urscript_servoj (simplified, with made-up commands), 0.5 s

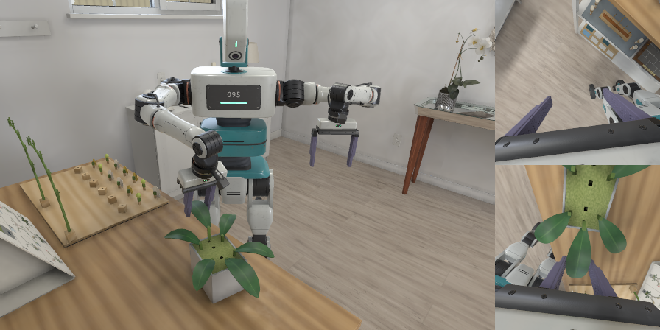R joints 93 7 -99 53 -77 105 15, 509 -109 169, -30 -18 -94, 50 -87 1, 52. L joints 126 93 -112 136 -81 101 -135, 279 360 217, 0 0 -100, 0 -100 0, 128. Torso joints 396. Base. Camera 1334 5 713, -90 4 -43, 3 100 2
right: servoj([1.6265, 0.1249, -1.7279, 0.9175, -1.3486, 1.8279, 0.2670])
right: rq_move(151)
left: servoj([2.1971, 1.6254, -1.9472, 2.3810, -1.4102, 1.7648, -2.3637])
left: rq_move(0)
set_torso([0.396])
set_base([0.000, 0.000, 0.0000])

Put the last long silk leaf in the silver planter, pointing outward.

right: servoj([1.6064, 0.1059, -1.7360, 0.8792, -1.3521, 1.8302, 0.2377])
right: rq_move(158)
